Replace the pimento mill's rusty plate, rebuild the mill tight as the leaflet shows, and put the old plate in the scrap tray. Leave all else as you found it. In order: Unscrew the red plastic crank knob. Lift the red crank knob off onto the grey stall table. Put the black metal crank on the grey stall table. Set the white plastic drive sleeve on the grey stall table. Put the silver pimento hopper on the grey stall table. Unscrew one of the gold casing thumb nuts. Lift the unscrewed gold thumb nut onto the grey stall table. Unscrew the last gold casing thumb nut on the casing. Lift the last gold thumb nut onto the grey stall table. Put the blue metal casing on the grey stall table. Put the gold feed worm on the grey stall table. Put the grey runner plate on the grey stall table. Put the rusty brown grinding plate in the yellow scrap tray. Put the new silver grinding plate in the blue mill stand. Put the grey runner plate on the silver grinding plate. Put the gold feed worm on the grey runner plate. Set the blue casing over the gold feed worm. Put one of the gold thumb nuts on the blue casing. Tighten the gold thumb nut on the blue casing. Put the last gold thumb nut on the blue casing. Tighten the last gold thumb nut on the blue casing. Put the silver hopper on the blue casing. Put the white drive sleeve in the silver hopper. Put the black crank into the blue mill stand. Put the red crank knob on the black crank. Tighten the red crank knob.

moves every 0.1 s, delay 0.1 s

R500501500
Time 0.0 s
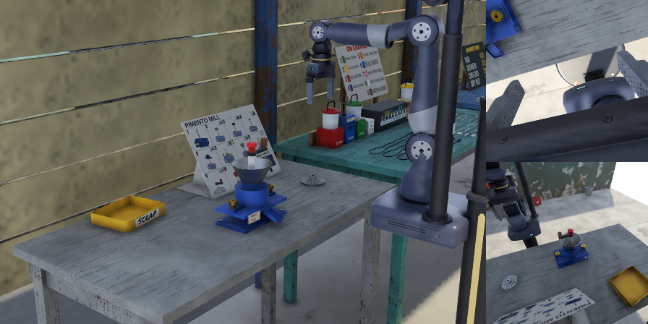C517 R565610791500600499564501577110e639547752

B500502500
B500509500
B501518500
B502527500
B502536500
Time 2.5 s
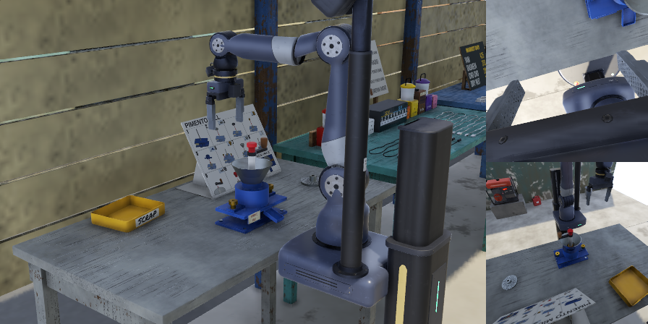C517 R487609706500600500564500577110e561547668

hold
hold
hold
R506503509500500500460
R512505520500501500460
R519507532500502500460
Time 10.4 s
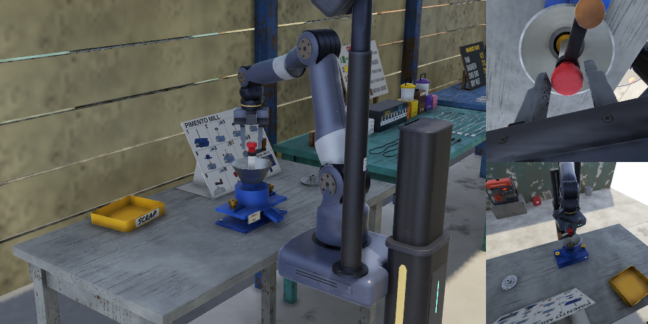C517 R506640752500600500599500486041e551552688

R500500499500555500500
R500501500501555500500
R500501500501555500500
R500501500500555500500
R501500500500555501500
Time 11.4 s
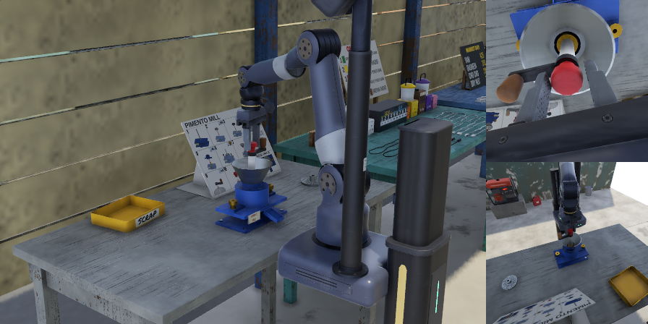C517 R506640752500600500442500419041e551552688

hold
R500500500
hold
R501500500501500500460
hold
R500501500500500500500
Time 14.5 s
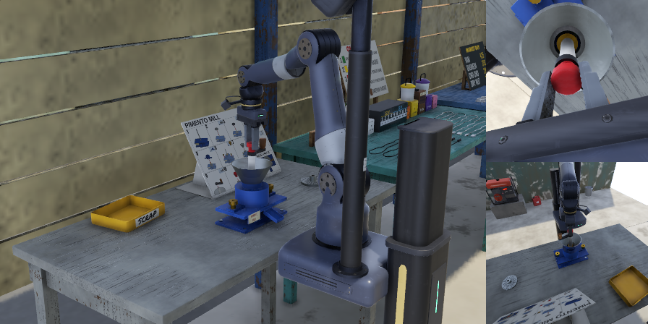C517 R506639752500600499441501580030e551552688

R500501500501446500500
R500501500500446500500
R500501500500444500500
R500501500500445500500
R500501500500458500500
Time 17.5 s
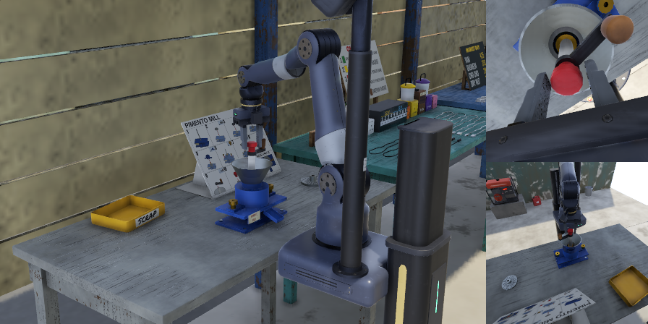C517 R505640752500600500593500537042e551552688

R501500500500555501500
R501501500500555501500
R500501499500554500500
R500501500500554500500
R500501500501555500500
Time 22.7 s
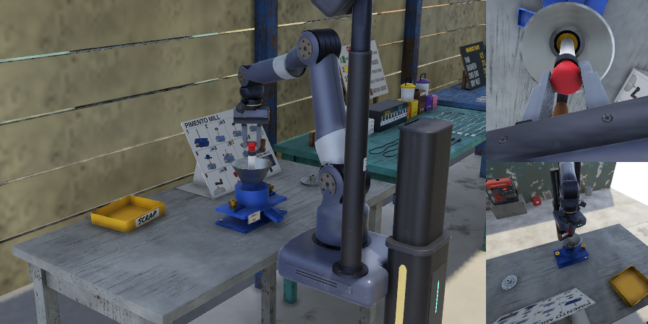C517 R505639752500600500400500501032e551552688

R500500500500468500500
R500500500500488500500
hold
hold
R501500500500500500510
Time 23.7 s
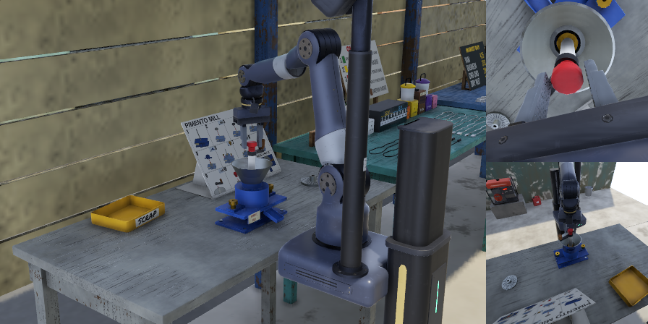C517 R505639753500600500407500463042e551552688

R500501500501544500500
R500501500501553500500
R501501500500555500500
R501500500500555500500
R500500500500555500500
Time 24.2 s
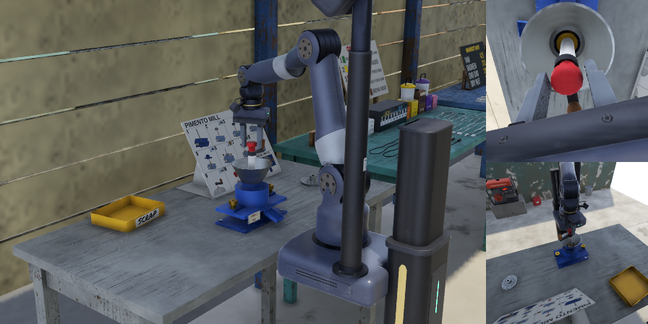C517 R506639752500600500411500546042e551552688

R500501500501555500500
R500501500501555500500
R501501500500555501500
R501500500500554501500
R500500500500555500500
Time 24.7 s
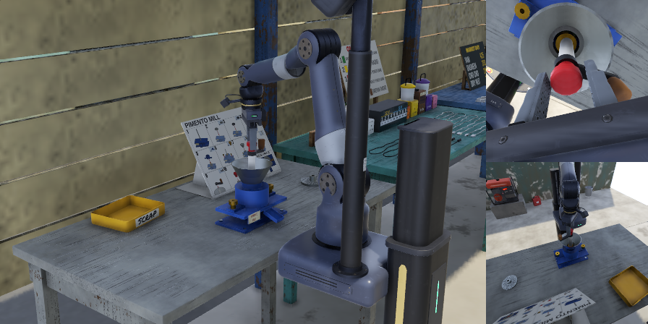C517 R506639752500600500495500600042e551552688

R500501499500555500500
R500501499500555500500
R501500500501554500500
R500501500501555500500
R500501500500555501500
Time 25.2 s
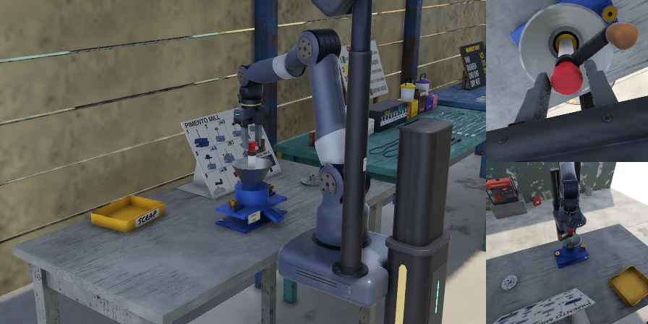C517 R506639752501600500583499556042e551552688

R500501500500555501500
R501500500500555500500
R500500500500555500500
R500501500501555500500
R500501500501555500500
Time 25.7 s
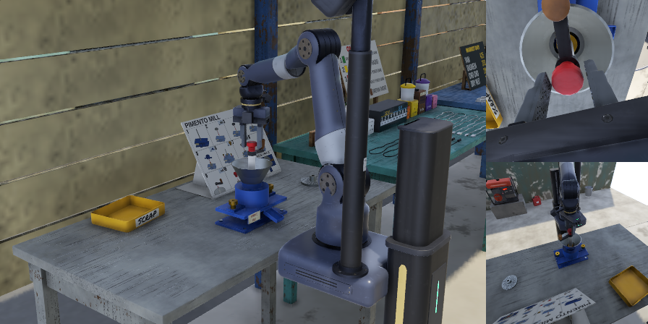C517 R505639752500600500590500457042e551552688

R500501500500555501500
R501501500500556501500
R501501499500556500500
R500500500501554500500
R500500500501555500500
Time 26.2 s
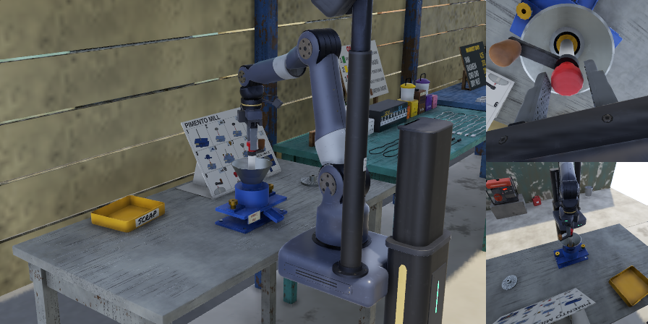C517 R506639752500600500508500400042e551552688

R500500500500555500500
R500501500500551500500
R500501500501532500500
R501501500500511500500
hold
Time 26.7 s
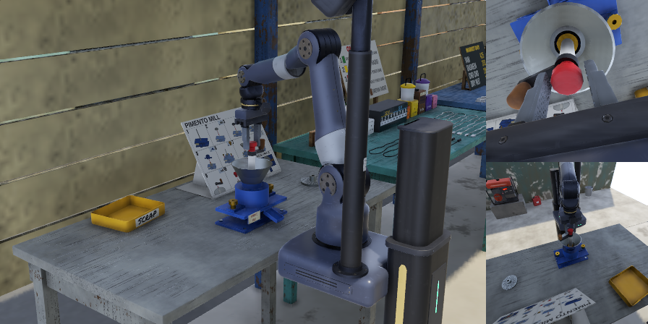C517 R505639752500600500434500425042e551552688

R500501500
hold
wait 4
R501501499501500500460
R501501499501500500460
R500500500500500500462
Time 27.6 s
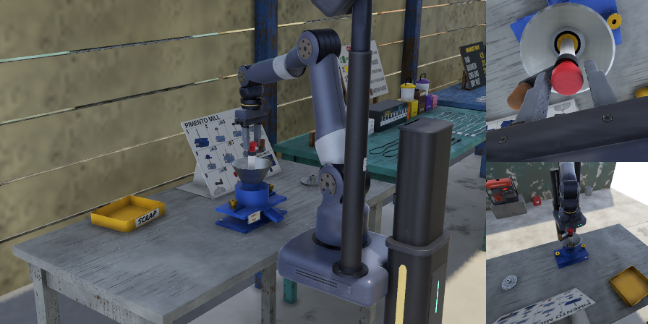C517 R506639752500600500434500425038e551552688

hold
hold
hold
R500500500500488500500
R500500500500466500500
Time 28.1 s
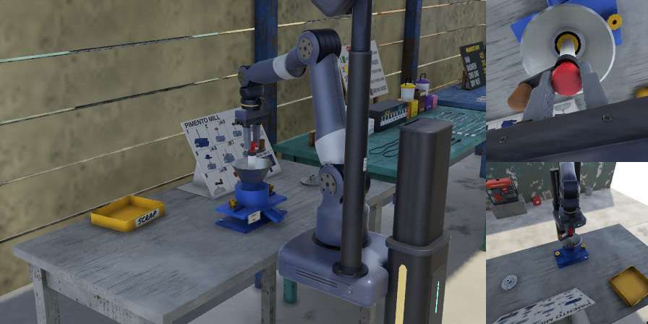C517 R506639752500600500436500424030e551552688

R500500500499450500500
R500500500499445500500
R500500500499445500500
R500500500499445500500
R500500500499445500500
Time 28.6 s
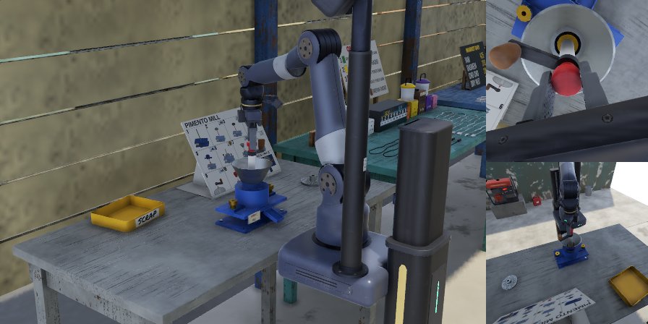C517 R506639752500600500523501403030e551552688

R500500499499444499500
R500500499499445499500
R500500499499445499500
R500500499499445499500
R500500499499445498500
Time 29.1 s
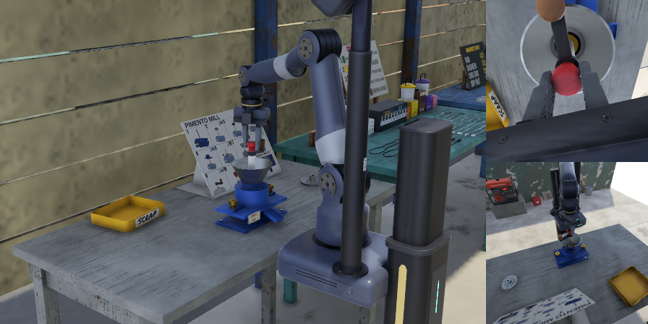C517 R506639752499600500596501471030e551552688

R501500499499445498500
R501500499499446498500
R501500499500445498500
R501500499500444498500
R501500499500445498500
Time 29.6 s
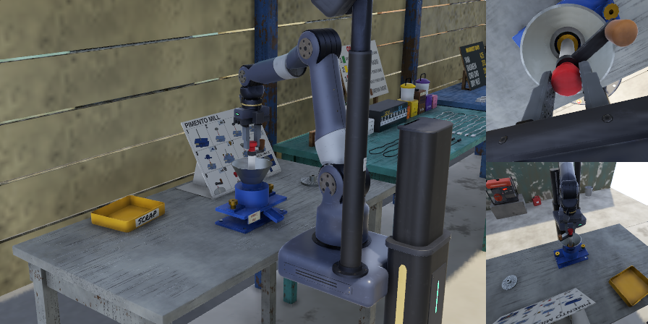C517 R505639752499600499574501568030e551552688

R501500499501445498500
R501500500501445499500
R501500500501445499500
R501500500501444499500
R501500500501444499500
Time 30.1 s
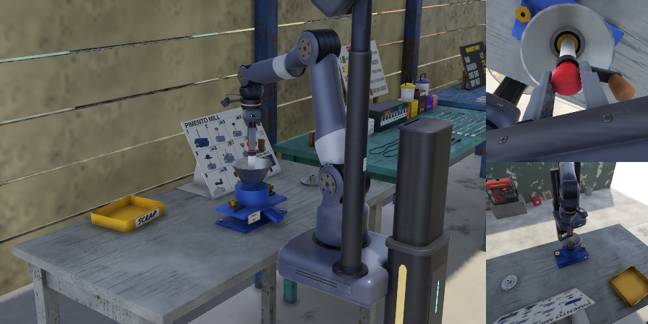C517 R505639752500600499479501598030e551552688

R501500500501445500500
R501500500501445500500
R501500500501446500500
R501500500500445500500
R501500500500445500500
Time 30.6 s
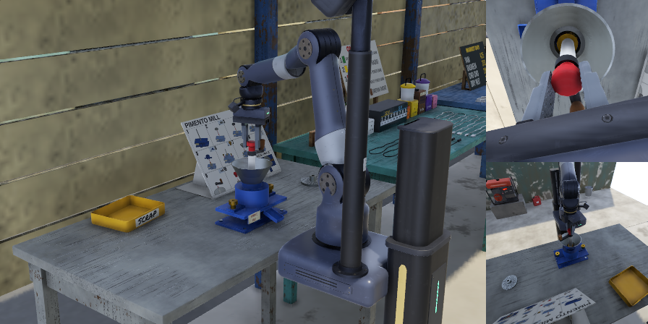C517 R505639752500600500405500531030e551552688

R500500500500446500500
R500500500500458500500
R500500500500480500500
hold
hold
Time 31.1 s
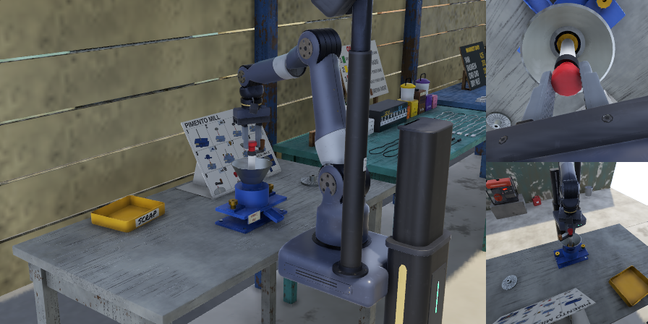C517 R506639752500600500407500462030e551552688

hold
hold
R500500501
hold
hold
R500500501500500500512
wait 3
R500501500500512500500
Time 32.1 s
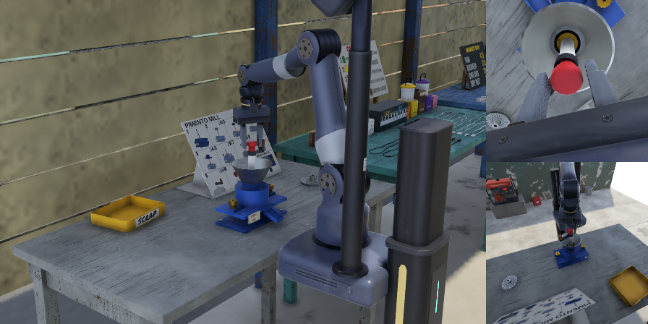C517 R505639752500600500407500462042e551552688

R500501500500534500500
R501500499500550500500
R501500499501554500500
R500501500501555500500
R500501500500554501500
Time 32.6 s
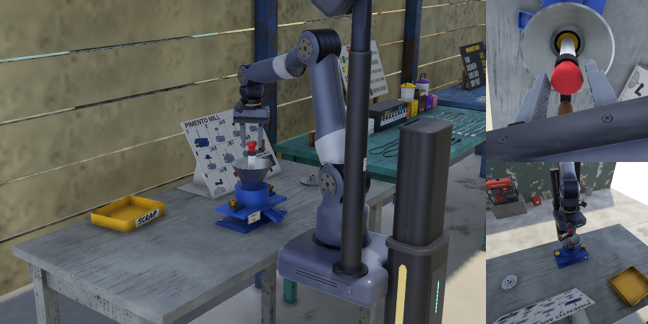C517 R506639752500600500404500527042e551552688

R500501500500556501500
R501500500500556500500
R500500500500554500500
R500501500501554500500
R500501500500555500500
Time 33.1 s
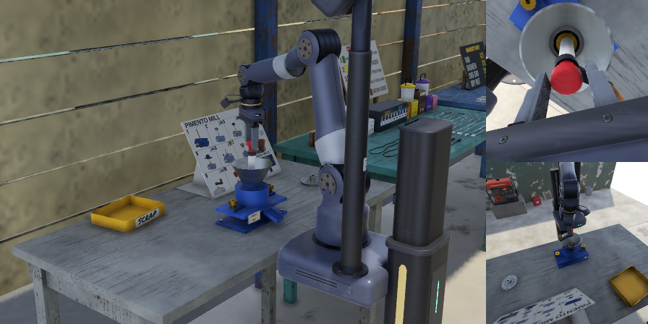C517 R505639752500600500474500597042e551552688

R501501500500555500500
R501501500500555500500
R500500499500555500500
R500500500501555500500
R500501500501554500500
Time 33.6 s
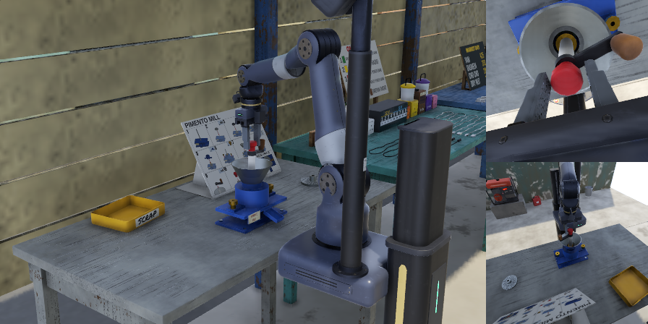C517 R505639752500600500570500571042e551552688

R501501499500555501500
R501501500500554501500
R500500500500555500500
R500500500500555500500
R500501500501554500500
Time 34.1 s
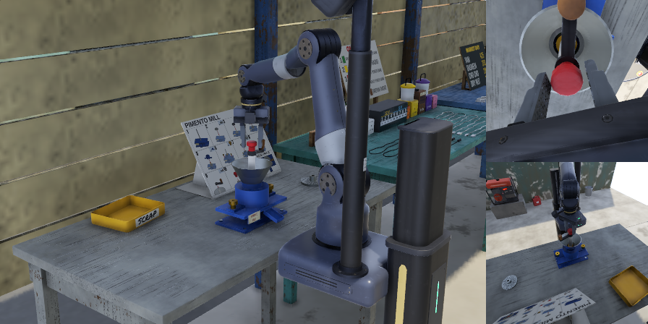C517 R506639752500600499597500475042e551552688

R500501500501554500500
R500501500500554501500
R501500500500555501500
R501500500501555500500
R500501500501554500500
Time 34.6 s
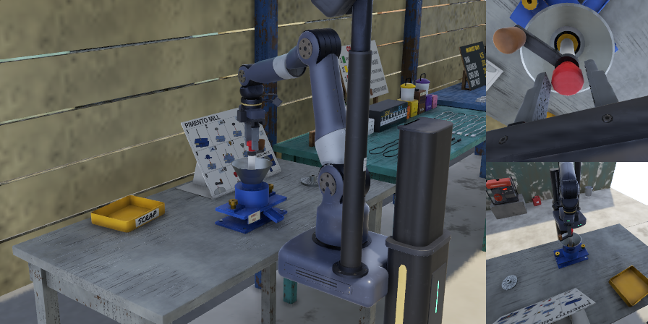C517 R506639752499600500528500404042e551552688

R500501500500555500500
R500501500500554500500
R500500500500542500500
R500500499500520500500
hold
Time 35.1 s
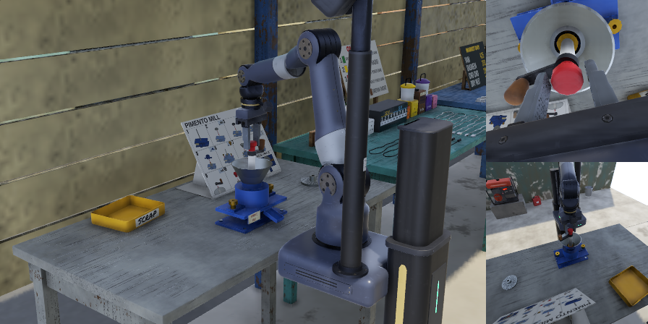C517 R505639752500600500438500422042e551552688

hold
hold
R501501500500500500460
R501501500500500500460
R500501500500500500460
R500501500501500500466
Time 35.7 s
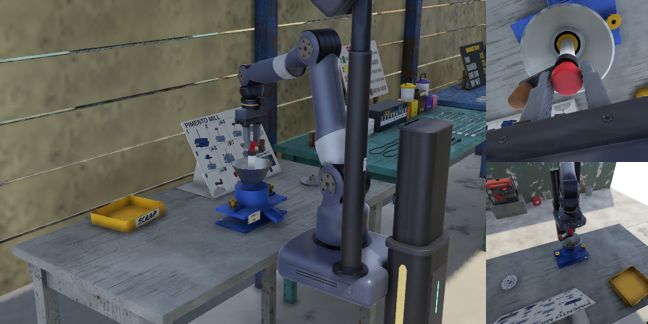C517 R506639752500600500434500425033e551552688

hold
hold
R500501500500487500500
R500501500500465500500
R500500500500450500500
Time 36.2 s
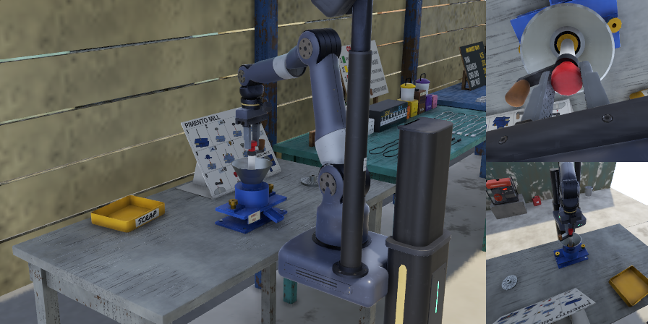C517 R506639752500600500446500416032e551552688

R500500500500446500500
R500500500500446500500
R500501500499445500500
R500501500499445500500
R500501500500445499500
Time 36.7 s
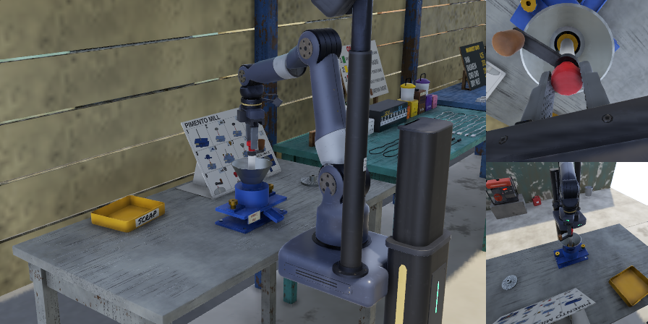C517 R506639752499600500543500410032e551552688

R500501500499444499500
R500501500499444499500
R500501500499446499500
R500501500499445499500
R500501500500445499500
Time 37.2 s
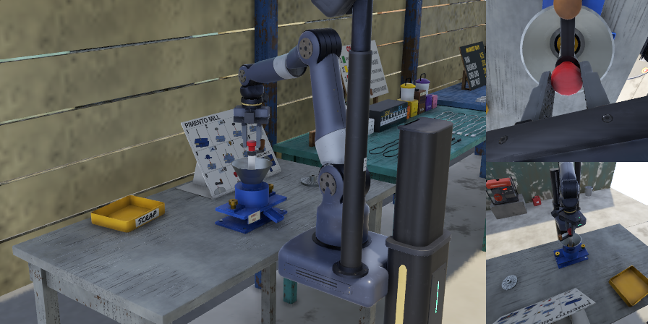C517 R505639752499600500600501491032e551552688

R500501500500445499500
R500501500500444499500
R501501500500445499500
R501501500500445498500
R501501500501445498500
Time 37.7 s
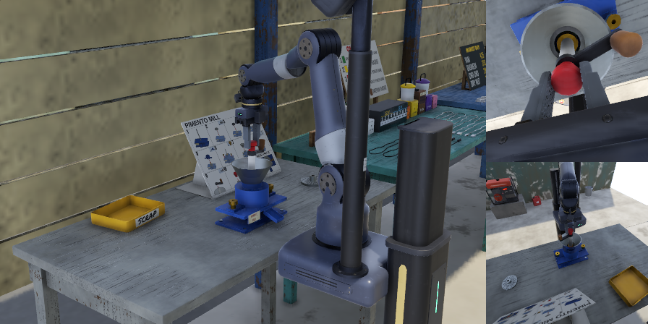C517 R505639752499600499558501582032e551552688

R501501500501445499500
R501501500501445499500
R501501500501446499500
R500501500501445499500
R500501500501445499500
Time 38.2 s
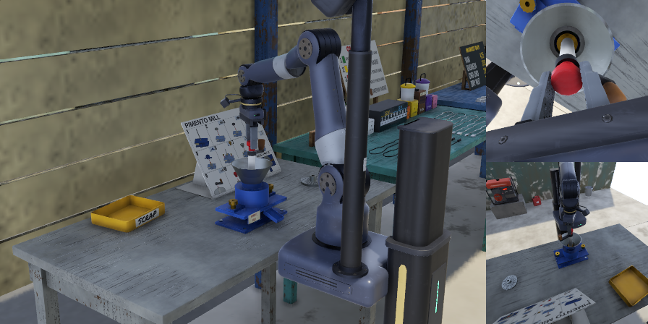C517 R505639752500600499460500591032e551552688

R500501500501444500500
R500501500500445500500
R500501501500444500500
R500500500500445500500
R500499500500445500500
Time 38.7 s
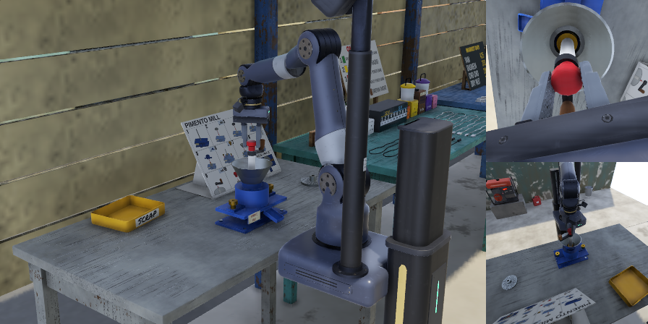C517 R505639752500600500401500511032e551552688

R500498500500458500500
R501499500500479500500
hold
hold
R500501500
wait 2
